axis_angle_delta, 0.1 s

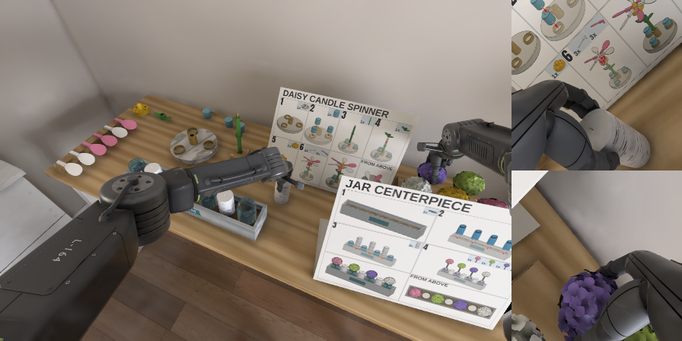R 558 -607 107, -28 -8 -96, 84 -50 -21, 81, tips 12 -9 104, 20 86 105, 5 88 105, -8 34 55, -18 33 50. L 578 -140 87, 0 0 -100, -87 50 0, 41, tips 13 -13 104, 20 -67 105, 5 -67 105, -8 -34 52, -18 -34 47. Base. Head -6 49. Camera 132 -11 675, 65 -6 -76, -10 -99 0

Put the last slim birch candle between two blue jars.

right position: 0.0 0.0 0.0; gripper: 7.0; thumb: 0.0 1.1 0.1; index: 0.0 -0.7 0.0; middle: 0.0 -0.8 0.0; ring: 0.0 0.0 0.0; little: 0.1 0.0 -0.1
left position: 0.0 0.0 0.0; gripper: 2.6; thumb: 0.2 -2.3 -0.5; index: -0.1 1.2 -0.2; middle: 0.0 1.2 -0.2; ring: 0.0 0.0 -0.1; little: 0.0 0.0 -0.2
base: 0.0 0.0 0.0
head: 0.1 0.0
